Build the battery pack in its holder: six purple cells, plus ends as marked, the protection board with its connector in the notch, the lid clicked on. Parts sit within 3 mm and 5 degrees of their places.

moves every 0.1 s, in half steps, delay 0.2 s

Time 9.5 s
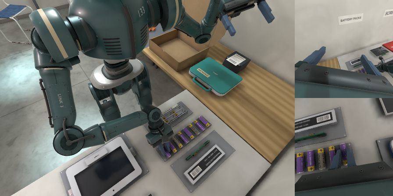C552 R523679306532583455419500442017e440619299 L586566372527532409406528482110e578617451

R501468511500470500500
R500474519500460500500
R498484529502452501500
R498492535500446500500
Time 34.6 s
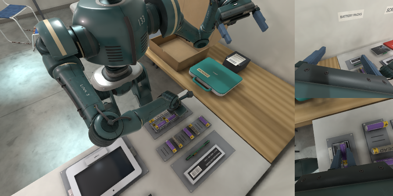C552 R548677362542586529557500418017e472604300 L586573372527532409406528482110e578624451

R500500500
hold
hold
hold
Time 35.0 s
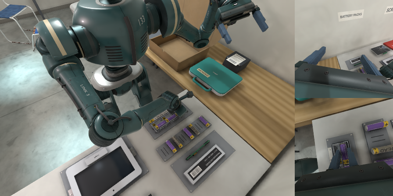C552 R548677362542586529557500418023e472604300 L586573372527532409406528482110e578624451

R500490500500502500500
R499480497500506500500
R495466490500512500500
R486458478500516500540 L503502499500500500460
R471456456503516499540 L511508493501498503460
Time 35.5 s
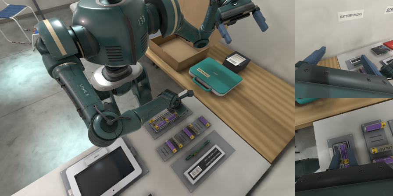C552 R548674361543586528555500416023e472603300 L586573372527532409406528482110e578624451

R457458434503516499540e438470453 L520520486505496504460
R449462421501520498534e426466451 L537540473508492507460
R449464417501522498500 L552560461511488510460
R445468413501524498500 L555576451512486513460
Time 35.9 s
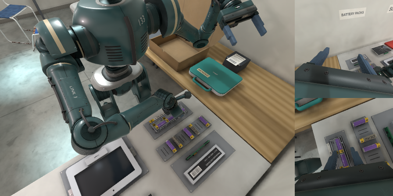C552 R542666353546586524546500411041e463598293 L588575370528534410406527481089e578625451

R444468411501528498500 L547582449514486513460
R443468413501530498500 L537586449512486513465
R443468413501532498500e407474481 L528590450512486513500
R442468410501536498500e405470486 L515596450512486513500
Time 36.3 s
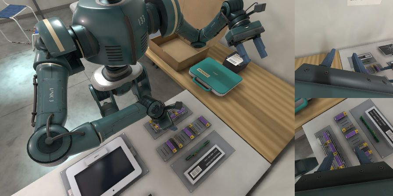C552 R531659335551585515529500404066e445593284 L598589361532544416405521475053e577626452

R441468408501538498500 L504596453512488513500
R440466405501540498500 L490598461512488513500
R441470408501540498500 L478600467512486513500
R441470408499542497500 L467600474514486513500
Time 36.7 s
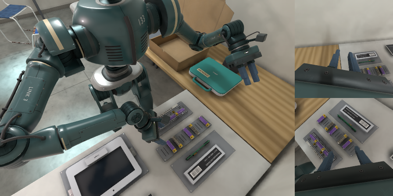C552 R517651314555584501501500400066e425588282 L602611350535555425407514467027e576628449

R439470407499546497500e423480516 L459598479514486515500
R440470409499546497500 L450598487514486515500
R446474418499542497500 L443596493516484516500e458544481
R458482437498532499500 L438592502516484516500e455540482
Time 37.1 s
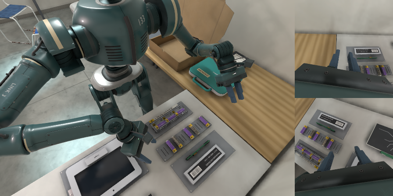C552 R504644295554582483470500405066e406585284 L595632344536566434409508458027e571635444

R473488457500522500500 L437588506518484517500e454536486
R488492479500512500500 L440588507518482517500e457530485
L446584504518482517500e482514490
R500500500 L462566500512488513500e508498494
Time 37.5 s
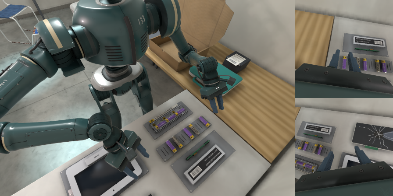C552 R496641283550582472450500413066e397583287 L582651345535577446414503448027e562643441

L482544498507492509500e520490496
L492522499504496506500e511494498
Le504496499
hold
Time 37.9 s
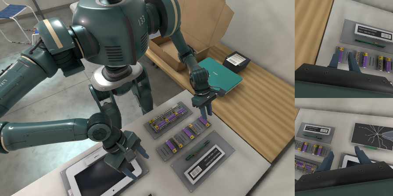C552 R496641283550582471450500414066e397583287 L576663345532584456419500441027e561644439

hold
L505506504500502500500
L507514509
L507528511500504500500
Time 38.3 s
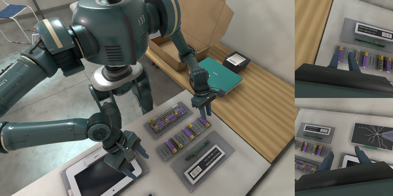C552 R496641283550582471450500413066e397583287 L575664345532584456419500441027e561644439

L508538507
L508542501e501496515
L506544496e514490509
L505538493e522484503
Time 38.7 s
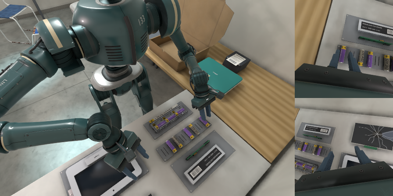C552 R496641283550582471450500413066e397583287 L577670346531584456418500443027e561643443

L504528495e523484502
L503518497e515488501
L501510498e508494501
hold
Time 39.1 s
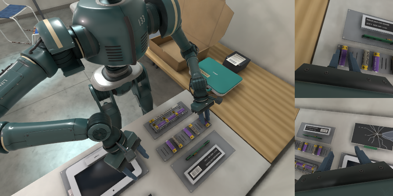C552 R496641283550582471450500413066e397583287 L578677345531584456418500443027e564640444

hold
hold
L500500500500500500473
hold
hold
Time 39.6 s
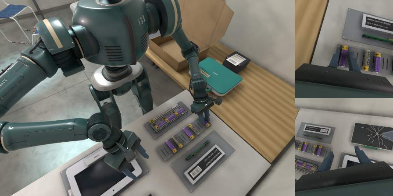C552 R496641283550582471450500413066e397583287 L578678345531584456418500443027e565640444

hold
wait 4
L500490500500504500500
L500480500500510500500
L496470501500520500500
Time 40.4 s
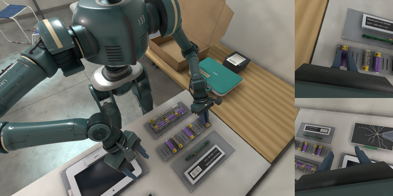C552 R496641283550582471450500413066e397583287 L578678345531584455418500443017e565640444

L488466504500530500500
L478472509500542500500
L468482514498552499500
L462490519499558497500
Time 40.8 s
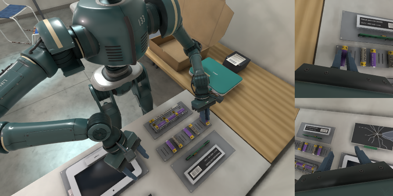C552 R496641283550582471450500413066e397583287 L577673346525584452411500454017e569636446

L459494520501560498500
L459496520501558496500
L457496521499558496500
L454496522498558495500
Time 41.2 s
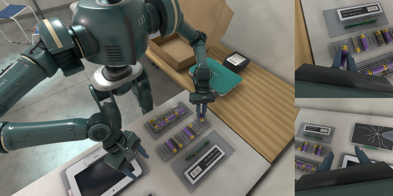C552 R496641283550582471450500413066e397583287 L569670349506584446400502492017e576625453

L456496523498558493500
L456498523497558490500
L453498526495558490500
L450500529493556489500
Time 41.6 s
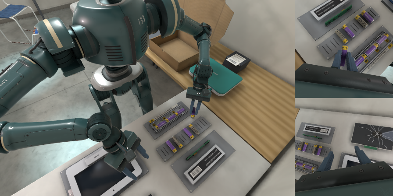C552 R496641283550582471450500413066e397583287 L561669353489584447404505528017e581617457

L450502529491554489500
L448506528489548490500
L452510528489540490500
L466510520490528492500
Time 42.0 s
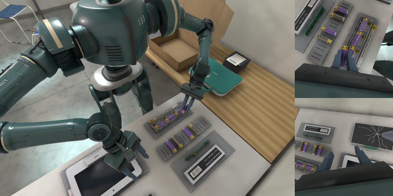C552 R496641283550582471450500413066e397583287 L551669359474583451424514564017e582612458

L482510511495514496500
L492506504499504497500
hold
L500500500500500500500
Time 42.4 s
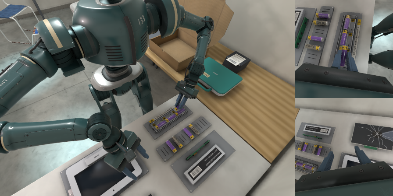C552 R496641283550582471450500413066e397583287 L543671364467581452444524579017e582611460

hold
hold
L499508502
L496516505
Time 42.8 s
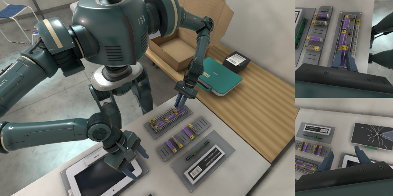C552 R496641283550582471450500413066e397583287 L542672364467581452444524580017e582611460

L496518505
L499516504
L499512502
L500508500
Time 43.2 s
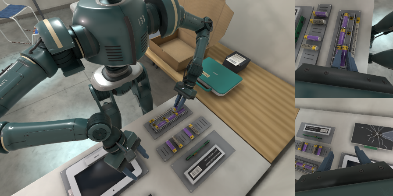C552 R496641283550582471450500413066e397583287 L542674365467581452444524580017e581612460

hold
L500502500500498500510
L500500500500498500506
L498500499500500500500
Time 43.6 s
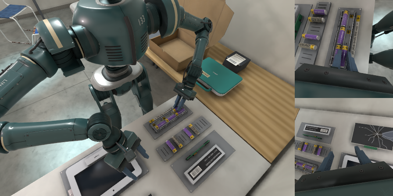C552 R496641283550582471450500413066e397583287 L542676365467581452444524580017e581613461

hold
hold
hold
L500490500500496500500
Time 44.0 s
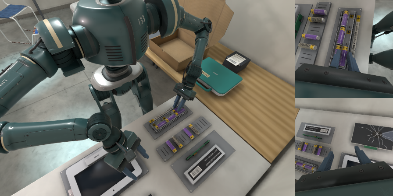C552 R496641283550582471450500413066e397583287 L541676365467582452444524579023e581613461

L501480498500492500500
L503470491502484501500
L507468481505474504504
L511472463507462509500
L514484452510454514500
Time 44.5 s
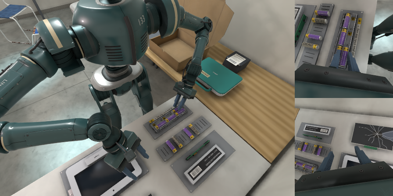C552 R496641283550582471450500413066e397583287 L542673364469582451441524577023e581612461

L516494448510448514500
L517498451509446511500
L516500455505444510500
L515500457503444510500
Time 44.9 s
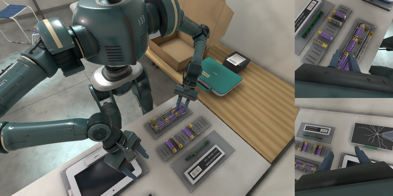C552 R496641283550582471450500413066e397583287 L544669355479583448417513555027e578622455

L513502458503444510500
L514502458502444507500
L514502460500444506500
L512502464501446504500
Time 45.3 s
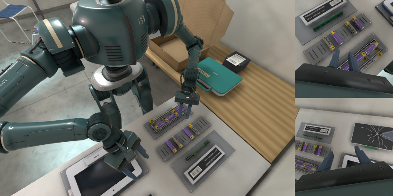C552 R496641283550582471450500413066e397583287 L548669346494584446402505518027e570634447

L510504465499450504500e479528446
L508502465499452502500e548476434
L512502466499452502500e597432417
L517504470499450502500e591422409
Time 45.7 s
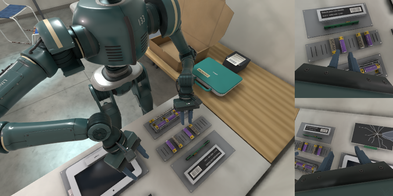C552 R496641283550582471450500413066e397583287 L550669339510584447401501483027e562644437

R500502500 L512506477499456502500e550448424
L508502484500468500500e518474447
L503500491500482500500e506490470
hold
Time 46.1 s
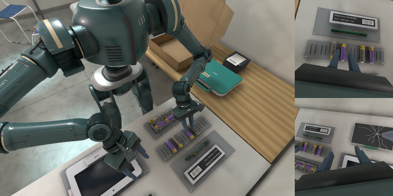C552 R496641283550582471450500414066e397583287 L553670332527584453413500451027e578631420

hold
hold
L498502499
L501514498500502500500e504496501
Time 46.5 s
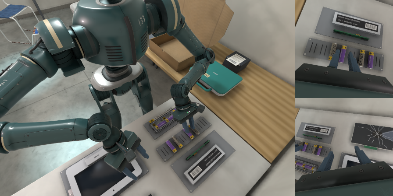C552 R496641283550582471450500413066e397583287 L554670330532584456419500441027e579630416

L504526495e506492500
L508530494500502500500e509488499
L506530496e510488497
L503522497500502500500e508490496
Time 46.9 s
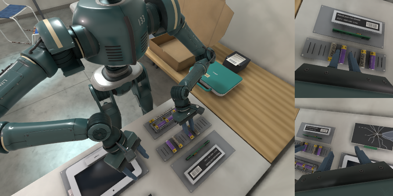C552 R496641283550582471450500413066e397583287 L554673330532584456419500442027e579629416

L503514497e505494498
L503508499e503498499
Le503498499
hold
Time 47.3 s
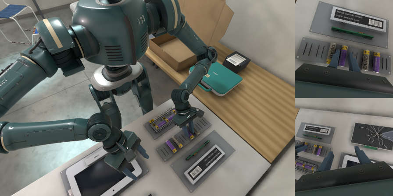C552 R496641283550582471450500413066e397583287 L555678329531584455418500443027e580627415

L500500500
hold
L500502500500500500473
hold
hold
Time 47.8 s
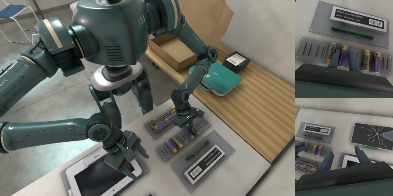C552 R496641283550582471450500413066e397583287 L555678329531584455418500443027e581627415

hold
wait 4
L500490500500504500500
L498480499500508500500
L495470502500518500500
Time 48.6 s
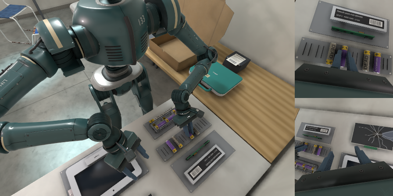C552 R496641283550582471450500413066e397583287 L555678329531584455418500443017e581627415

L492468506500528500500
L485474514500538500500
L479484518500548500500
L473490522501554498500
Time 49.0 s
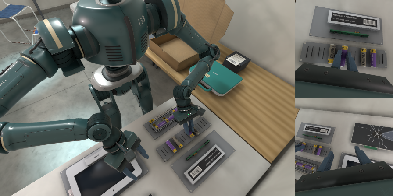C552 R496641283550582471450500413066e397583287 L554673330526584452412500453017e584624417

L470492526501554498500
L469494527501554496500
L471498528499556496500e520462528
L469496527499556496500
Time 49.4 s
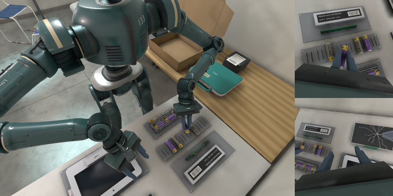C552 R496641283550582471450500413066e397583287 L549670334508584446401501488017e588617424

L469498529500556494500
L468498531498554493500
L467498533496554492500
L465498534495554490500
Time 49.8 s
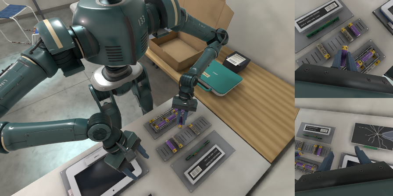C552 R496641283550582471450500413066e397583287 L543670339491584446403504523017e592610429

L464500536493552489500
L463504538491550489500e505482510
L463506538489546488500e504486512
L467514533489536490500e501496511
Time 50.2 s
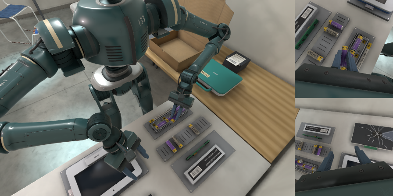C552 R496641283550582471450500413066e397583287 L536669347476583450419512558017e593606432

L474520525492526493500
L487522514495514496500
L495518507
hold
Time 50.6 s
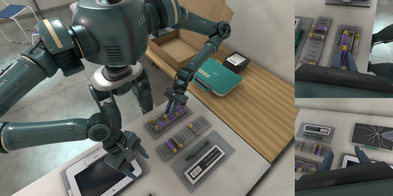C552 R496641283550582471450500413066e397583287 L528672354468582452442523578017e593605434

L500502500
hold
hold
L500504500
L500508500
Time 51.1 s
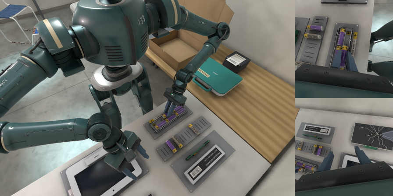C552 R496641283550582471450500413066e397583287 L528674355467581452444524579017e593606435

L500510500
L500508500
hold
L500502500500498500510
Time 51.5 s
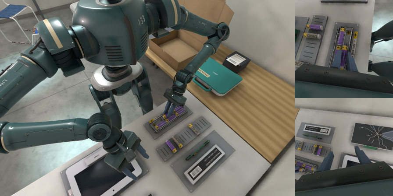C552 R496641283550582471450500413066e397583287 L528676355467581452444524579017e593606434

L500500500500498500506
hold
hold
hold
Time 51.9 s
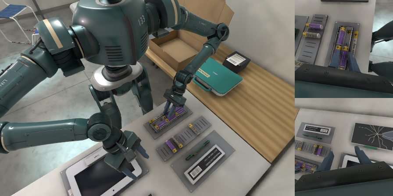C552 R496641283550582471450500413066e397583287 L528676355467581452443524579024e592607434

hold
L502490501500498500500
L501480498500492500500
L501470490502482501500
L500466477505474504504
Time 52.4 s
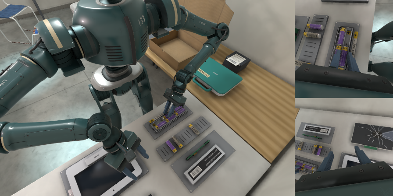C552 R496641283550582471450500413066e397583287 L528675355468581451442524578023e593607435

L500474458507462509500
L501484443510454514500
L502494439510448514500
L503496442506446513500e482538447
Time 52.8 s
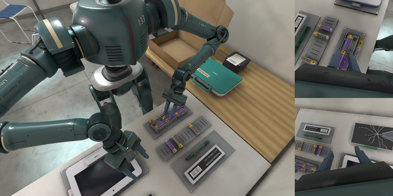C552 R496641283550582471450500413066e397583287 L528669349476582449426518564027e592609432

L502500446504444512500
L504500446503444510500
L503502448501444509500
L504502453499444508500
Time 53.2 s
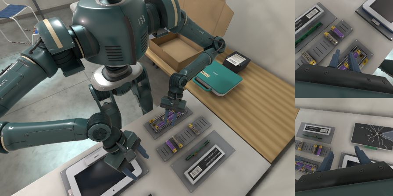C552 R496641283550582471450500413066e397583287 L528669338487583446407509536027e588617421

L503502454500444506500
L503502454501444504500
L502504456499444504500e453532441
L502504456499444504500e463512430
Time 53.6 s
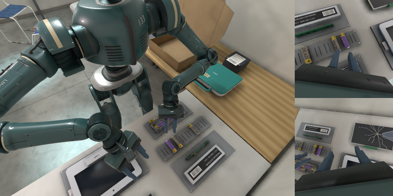C552 R496641283550582471450500413066e397583287 L529669327506583445400502492027e580627411

L503504461499446502500e469494424
L502504463498450499500e471488426
L501504473498460499500e478486442
L500502483499474502500e488484460
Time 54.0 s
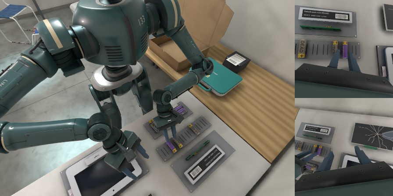C552 R496641283550582471450500413066e397583287 L530670318526583451411500454027e572630397

L501500492499488502500e496488480
L501500498500496500500
hold
L500500500
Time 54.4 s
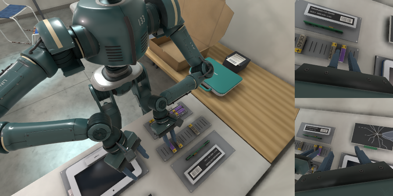C552 R496641283550582471450500413066e397583287 L530671314533583455420500440027e569628388

L501502498
L503512497500504500500e508490496
L505524493500506500500e513480492
L507530492e514476490
L506528494500504500500e510478489
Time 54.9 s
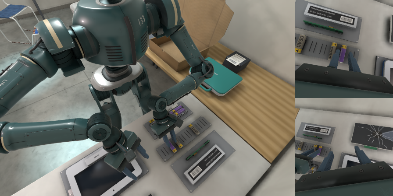C552 R496641283550582471450500413066e397583287 L530671314533583456420500440027e569627387

L504522495e508482490
L503514497e505486491
L501508498e503488491
Le503488491
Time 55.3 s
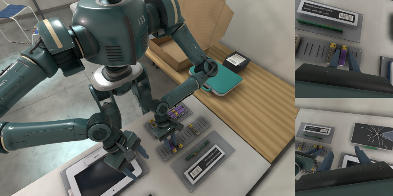C552 R496641283550582471450500413066e397583287 L532677313532583455418500443027e571623385

hold
hold
hold
L500500500500500500473
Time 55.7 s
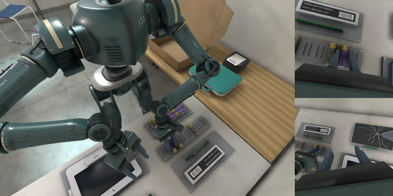C552 R496641283550582471450500413066e397583287 L532678313532583455418500443027e572620384

hold
hold
hold
hold
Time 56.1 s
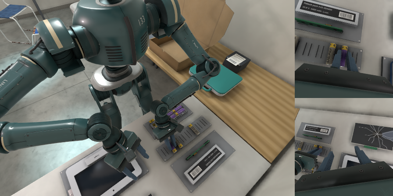C552 R496641283550582471450500413066e397583287 L532678313532583455418500443018e572620384

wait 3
L500492500500502500500
L500482500500508500500
L497472501500518500500
L494468506500528500500
L488472517500540500500
